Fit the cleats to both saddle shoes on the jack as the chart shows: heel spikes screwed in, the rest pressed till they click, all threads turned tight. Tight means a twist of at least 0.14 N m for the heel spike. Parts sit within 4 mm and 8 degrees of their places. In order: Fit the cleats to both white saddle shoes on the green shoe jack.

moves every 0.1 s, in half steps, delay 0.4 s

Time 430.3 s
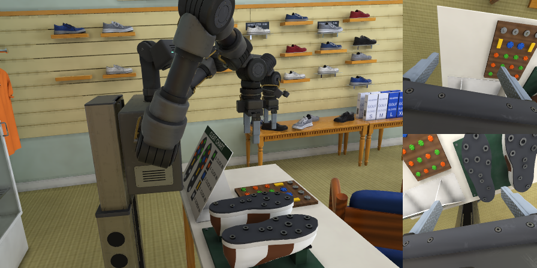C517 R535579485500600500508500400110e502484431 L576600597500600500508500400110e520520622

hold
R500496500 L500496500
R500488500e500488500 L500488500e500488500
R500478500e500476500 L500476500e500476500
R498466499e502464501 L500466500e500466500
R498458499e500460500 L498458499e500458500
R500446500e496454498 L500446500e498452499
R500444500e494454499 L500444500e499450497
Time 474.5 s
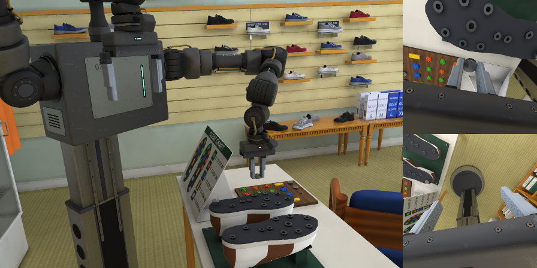C517 R461529412500600500434500425110e400434398 L536617484500600500402501481023e564523530

L467550469
L489542492
L498526499
hold
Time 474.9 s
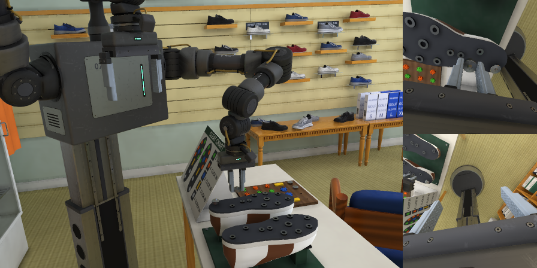C517 R461529411500600500434500425110e400434398 L518621468500600501402500481023e559526503

hold
hold
hold
hold
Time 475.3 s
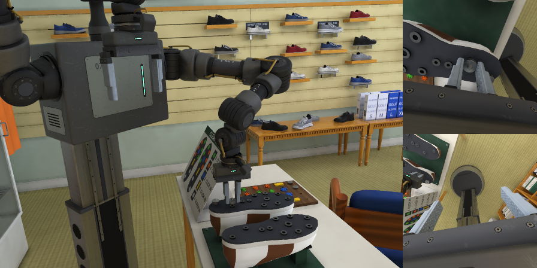C517 R462529412500600500434500425110e400434398 L517628467500600500402500481023e558531501

L501500503
hold
L500500504
hold
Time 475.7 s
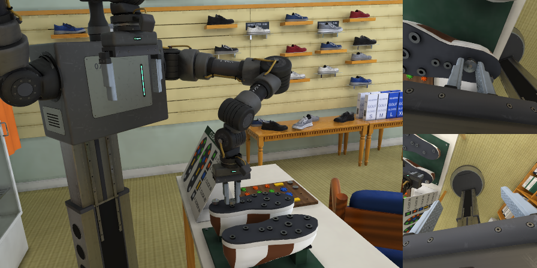C517 R461529412500600500434500425110e400434398 L517627466500600500402500481023e558531501

hold
hold
hold
L502504501
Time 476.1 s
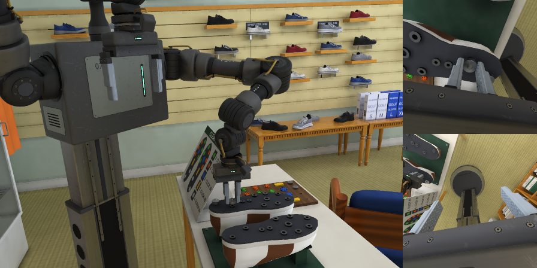C517 R461529412500600500434500425110e400434398 L517627467500600500402500481023e558531502

L502506501
L499508502
L500510500
L500510500
L500508500498508499500
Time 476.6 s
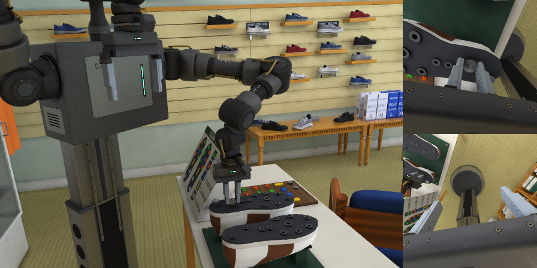C517 R461529412500600500434500425110e400434398 L517628467500600500402500481023e558532502

L500510500498544499500
L502510501500586500500e498498495
L502510501502610501500e497492489
L503510499502616501500
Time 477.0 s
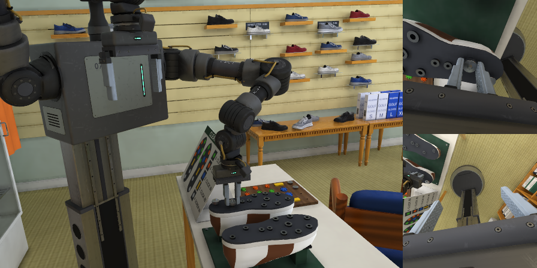C517 R461529412500600500434500425110e400434398 L517629467500600500401500483023e558533502

L503510499500614500500
L501504503502614501500
L501504503500616500500e497490492
L501504503500616500500
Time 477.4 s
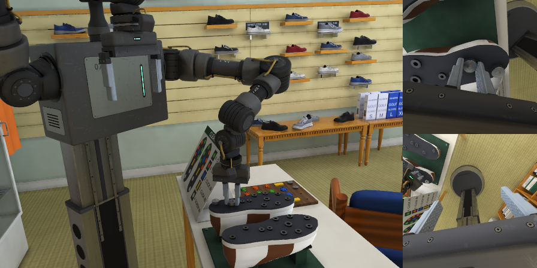C517 R461529412500600500434500425110e400434398 L517630467500600500418500557024e558531501

L501504503501616498500
L501504503501616498500
L501504503503614499500e498492490
L501504503502614501500
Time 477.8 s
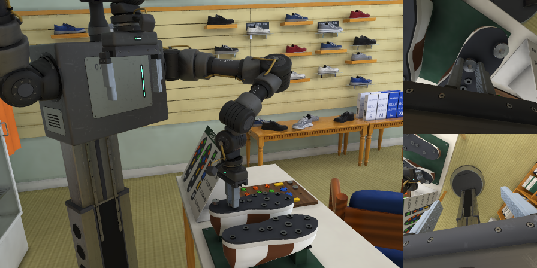C517 R461529412500600500434500425110e399434398 L517630467500600499474501597023e558529500

L501504503502616501500e497486489
L501504503500614500500
L501504503501616498500
L501504503501614498500
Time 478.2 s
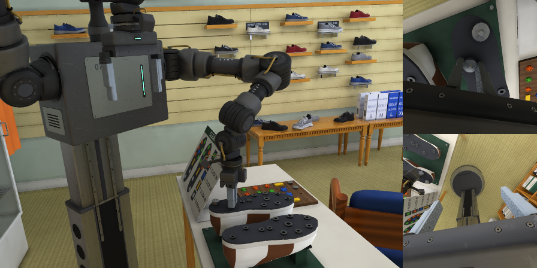C517 R461529412500600500434500425110e400434398 L517630467500600499552500585023e558527499

L501504503503616499500e498490487
L501504503502616501500e498506499
L501504503500616500500
L501504503500614500500
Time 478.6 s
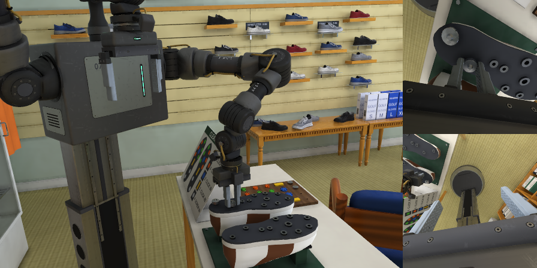C517 R461529412500600500434500425110e400434398 L517630466500600499598500522023e557525497

L501504503501614498500
L501504503501614498500
L501504503500614500500e500508504
L501504503502614501500e503514508
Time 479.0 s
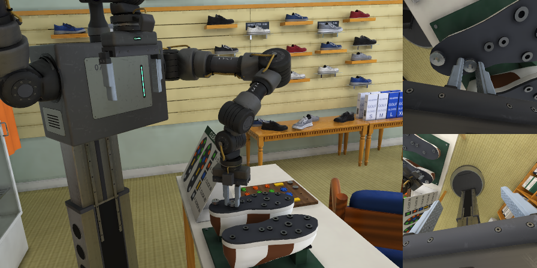C517 R461529412500600500434500425110e399434398 L517630466500600500577500436023e557525497

L503504504500616500500
L503504504500608500500
L501504503501570498500
L501504503501530498500
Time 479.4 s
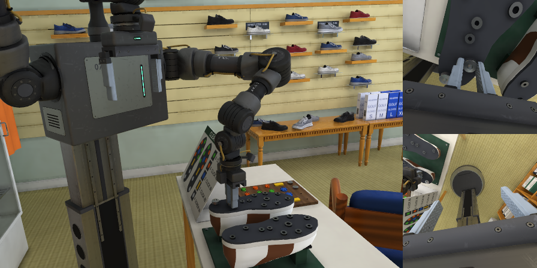C517 R461529412500600500434500425110e400434398 L516630467500600500517500402023e557526497

hold
hold
L500500500500500500500
hold
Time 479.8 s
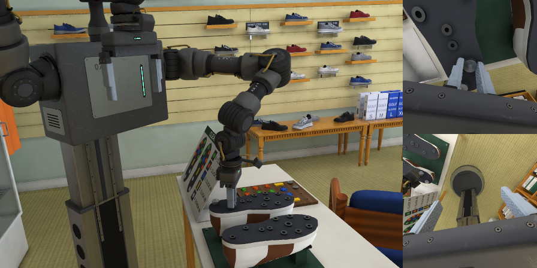C517 R461529412500600500434500425110e400434398 L517630467500600499467500406023e557525497

hold
hold
L500500500500500500511
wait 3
L500500500500496500500
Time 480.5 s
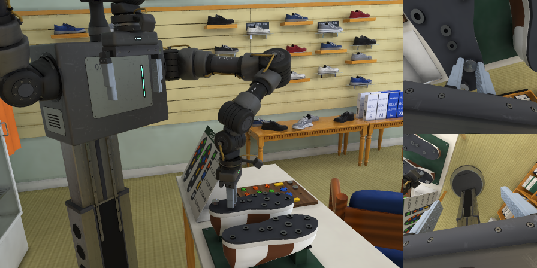C517 R461529412500600500434500425110e399434398 L517630467500600499466499406023e557525497

L500500500502464501500
L501502503502422501500
L502502501500394500500
L502502501500386500500
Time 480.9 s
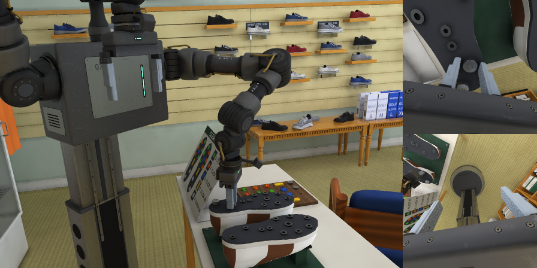C517 R461529412500600500434500425110e399434398 L517630467500600499467499406034e557525497

L498500499500386500500e501506503
L500500500500388500500
L501498498501388498500
L500500500501388498500
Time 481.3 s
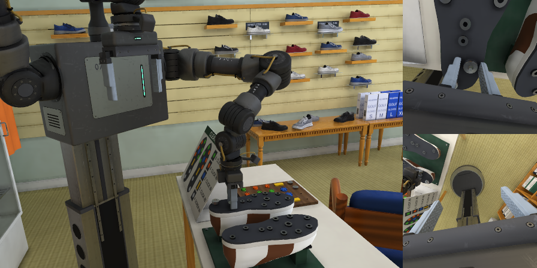C517 R461529412500600500434500425110e399434398 L517630467500600500531500405034e558528499

L500500500498386499500e500508504
L502500501498386499500
L503500499500388500500
L500500500500386500500
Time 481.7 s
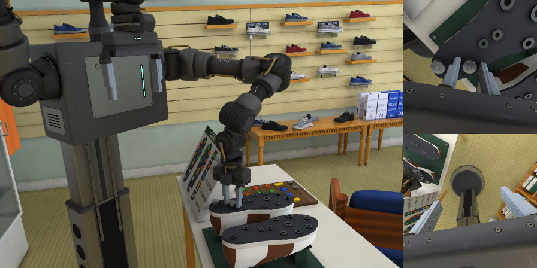C517 R461529412500600500434500425110e400434398 L517630467500600500590500456034e558530499

L500500500500388500500
L499500502500388500500e500508504
L502500501500386500500
L502500501500386500500
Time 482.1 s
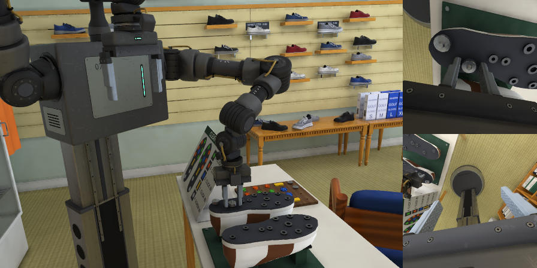C517 R461529412500600500434500425110e400434398 L517630467500600500594500535034e558532501

L500500500501388498500e500506500
L499500502501388498500
L497500501500386500500
L499500502500386500500
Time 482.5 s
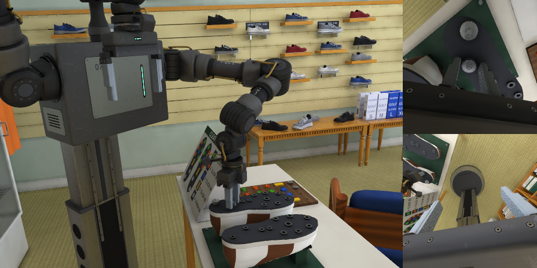C517 R461529412500600500434500425110e399434398 L517630467500600500540500592034e558534503

L499500502500386500500e499504502
L499500502500388500500
L498500499500388500500e499498497
L498500499500388500500e499490493
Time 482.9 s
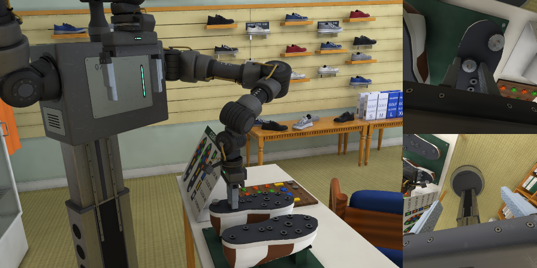C517 R461529412500600500434500425110e399434398 L517630467500600500462500592034e558536504

L498500499500388500500
L499500502500390500500e500498500
L499500502500422500500
L500498500500466500500
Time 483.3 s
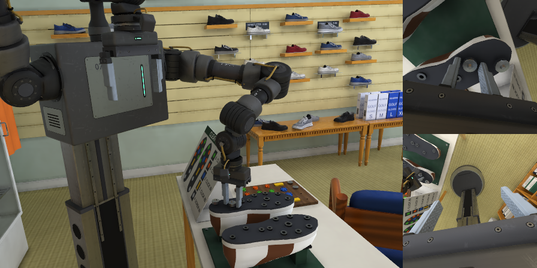C517 R461529412500600500434500425110e400434398 L517630467500600500407500537034e558535503

hold
L500500500500500500466
hold
hold
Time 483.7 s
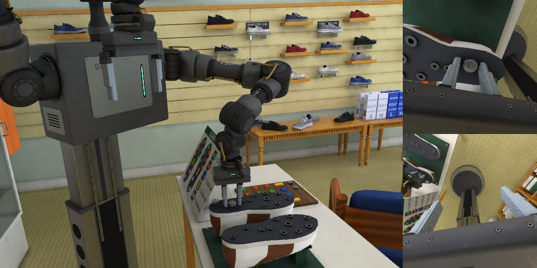C517 R461529412500600500434500425110e400434398 L517630467500600500401500483034e558535503

hold
L500500500500504500500
L500500500500536500500
L502500501500578500500
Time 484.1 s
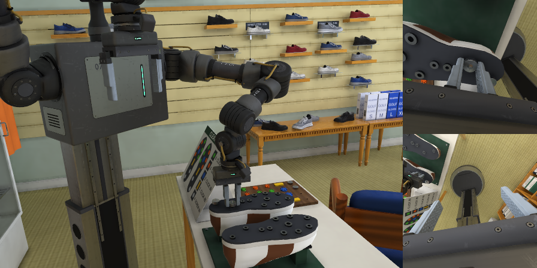C517 R461529412500600500434500425110e400434398 L517630467500600500401500483024e558535503

L502500501500606500500
L500500500500612500500e499488493
L500500500500612500500
L500500500500614500500
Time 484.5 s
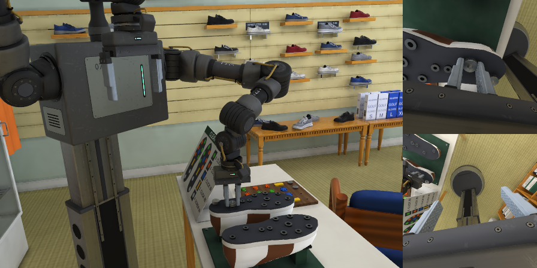C517 R461529412500600500434500425110e400434398 L517630467500600500400500509023e558535503

L500500500500614500500
L500500500500614500500e497488489
L499500502500614500500
L499500502500612500500
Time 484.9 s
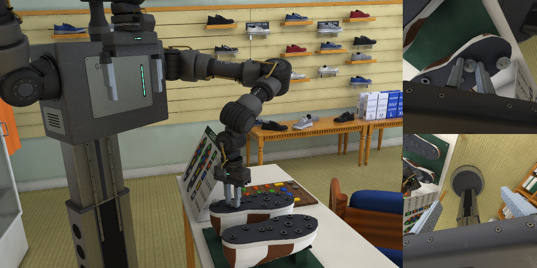C517 R461529412500600500434500425110e400434398 L517630467500600500437500578023e558533502

L499500502500614500500
L499500502500614500500
L498500504500614500500e495488488
L498500504502612501500
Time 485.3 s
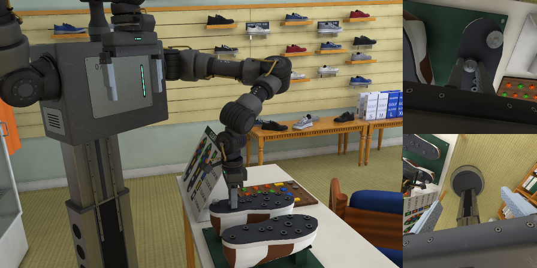C517 R461529412500600500434500425110e400434398 L517630467500600500513500599023e558531501

L498500504502612501500
L498500504502612501500
L500500504500614500500e497486492
L500500504500614500500
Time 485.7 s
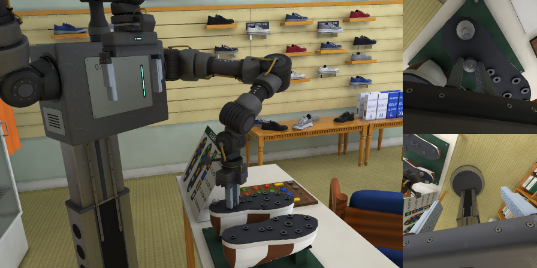C517 R461529412500600500434500425110e399434398 L517630466500600500580500560023e558529499

L500500504502614501500
L498500504502614501500
L498500504500614500500
L498500504500614500500e496488491
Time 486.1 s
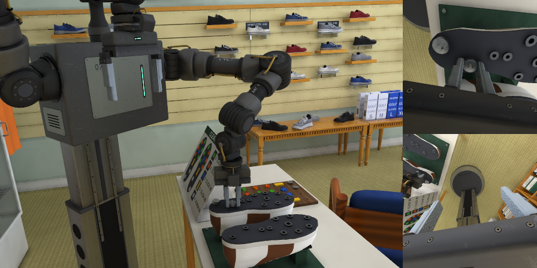C517 R461529412500600500434500425110e399434398 L517630466500600499599500484023e557526498

L501500503502612501500e498502499
L501500503502612501500
L501500503500614500500
L501500503500612500500
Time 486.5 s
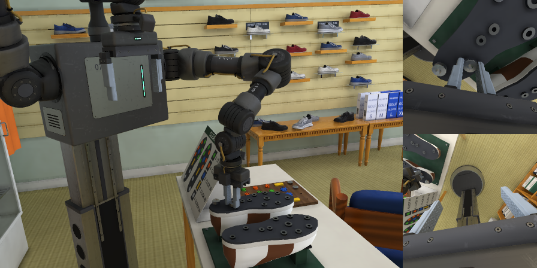C517 R461529412500600500434500425110e400434398 L517630467500600500557500418023e557525496

L502500501501578498500
L502500501501534498500
L500500500500508500500
hold
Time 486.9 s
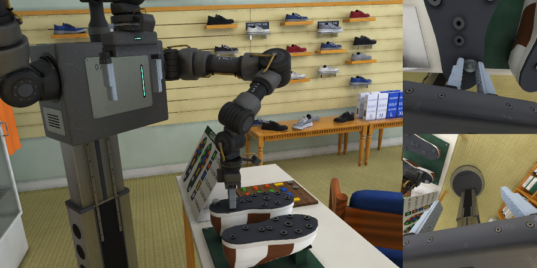C517 R461529412500600500434500425110e399434398 L517630467500600500481500402023e557525497

hold
L500500500500500500511
hold
hold
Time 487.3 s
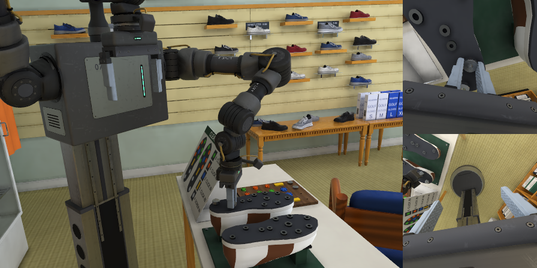C517 R461529412500600500434500425110e399434398 L517630467500600500466500406023e557525497

L500500500
L500500500500482500500
L500500500500442500500
L500498500500406500500
L501498498500390500500
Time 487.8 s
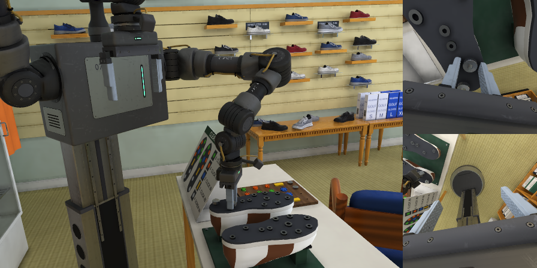C517 R461529412500600500434500425110e399434398 L517630467500600500466500406034e557525496

L499498497500388500500
L500500500500386500500e501504503
L500500500500386500500
L501500498500386500500
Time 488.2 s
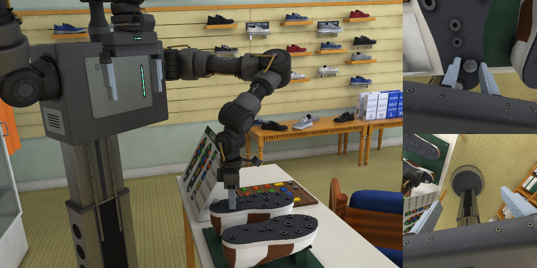C517 R461529412500600500434500425110e399434398 L517630467500600500511500401034e557527498

L500500500500388500500
L502500501501388498500
L502500501501386498500
L500500500500386500500e502506505
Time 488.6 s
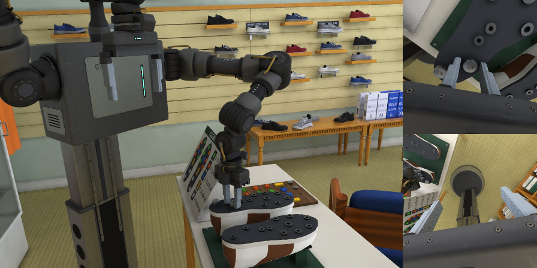C517 R461529412500600500434500425110e400434398 L517630467500600500579500439034e558528499

L500500500498388499500
L500500500500388500500
L500500500500388500500
L502500501500386500500e500506504
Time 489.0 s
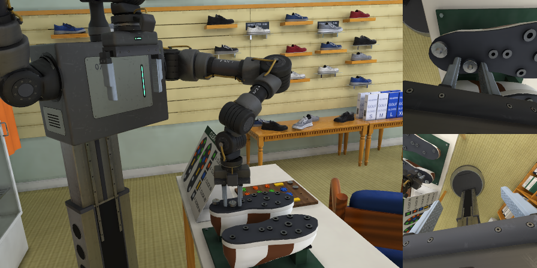C517 R461529412500600500434500425110e400434398 L517630467500600500599500515034e558531500

L501500503501388498500
L500498500501386498500
L497500501500386500500
L499500502498386499500
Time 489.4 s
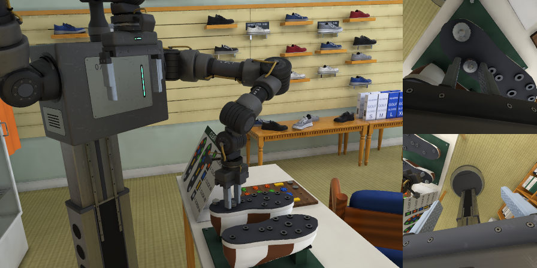C517 R461529412500600500434500425110e399434398 L517630467500600500558500582034e558533502

L501500503500386500500e500506504
L499500502500388500500
L498500499500388500500
L498500499500386500500
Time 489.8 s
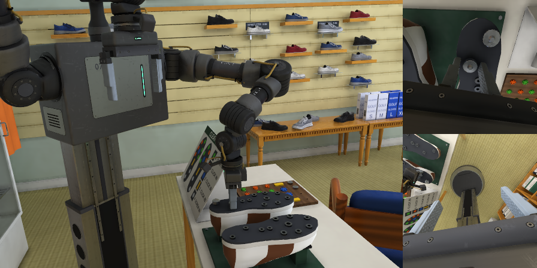C517 R461529412500600500434500425110e400434398 L517630467500600500481500598034e558535503

L498500499500386500500e499490493
L499500502500386500500e499480488
L500498500500404500500
L499498502500446500500
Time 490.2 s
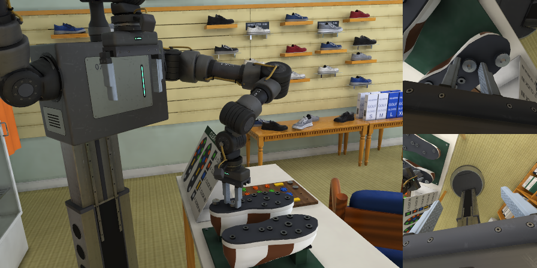C517 R461529412500600500434500425110e399434398 L517630467500600500416500555034e558537504

L499500502500482500500
hold
L500500500500500500466
hold
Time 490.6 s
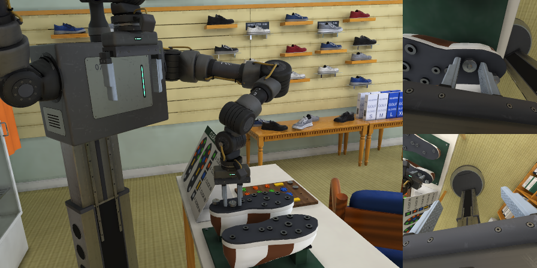C517 R461529412500600500434500425110e399434398 L517630467500600500401500486034e558535503

hold
hold
L498500499500516500500
L500500500500556500500
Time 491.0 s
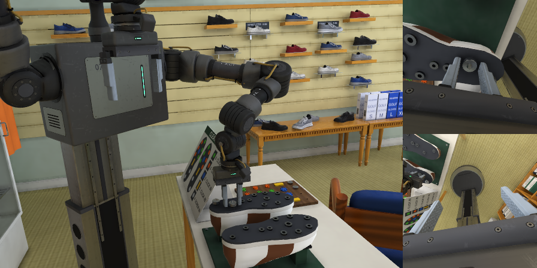C517 R461529412500600500434500425110e399434398 L517630467500600500402500483025e558535503

L500500500500590500500
L501500498500606500500e499486493
L500500500500608500500
L500500500500608500500
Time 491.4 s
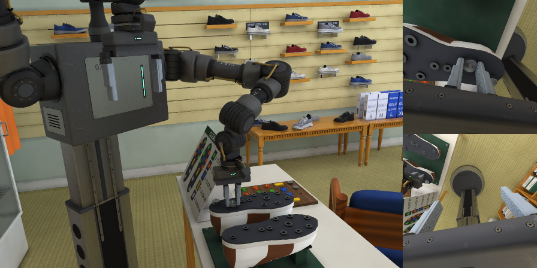C517 R461529412500600500434500425110e399434398 L517630467500600500400500491023e558535503

L500500500500608500500
L500500500500608500500
L500500500500608500500e497490492
L500500500500608500500
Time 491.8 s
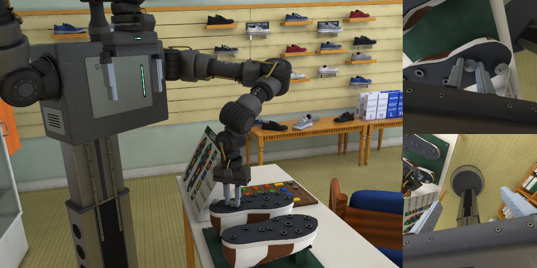C517 R461529412500600500434500425110e400434398 L517630467500600500420500561023e558533502

L500500500500608500500
L500500500500608500500e497488492
L499500502500608500500
L499500502501610498500
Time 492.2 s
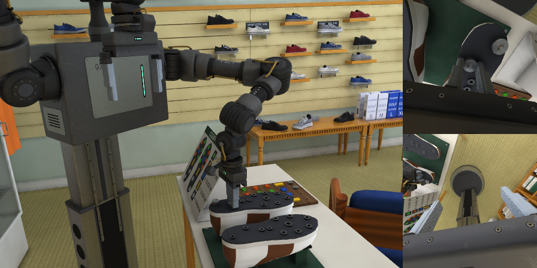C517 R461529412500600500434500425110e399434398 L517630467500600500485500599023e558531501

L499500502501608498500
L499500502502608501500e497488489
L499500502502608501500
L499500502500608500500
